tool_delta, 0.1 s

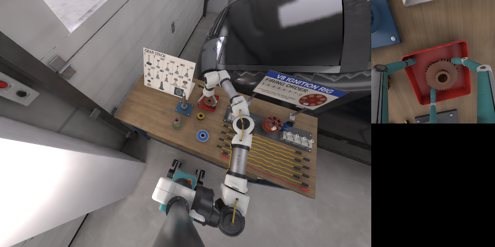R 171 905 537, 6 100 2, 89 -6 44, 106, tips 0 -57 200, 52 30 200, -53 30 200. Camera 925, 0 93 36, 100 0 0

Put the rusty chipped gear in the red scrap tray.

R500501491500500500497t500500500i498499500m503499500
